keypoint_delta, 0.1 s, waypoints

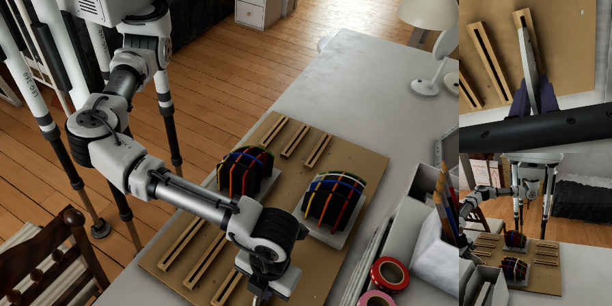R 71 690 264, 0 100 0, 83 0 -55, 14. Base. Camera 773, 0 73 68, 100 -1 0

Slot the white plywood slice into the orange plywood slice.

R500499500510501493490501507 B500500500
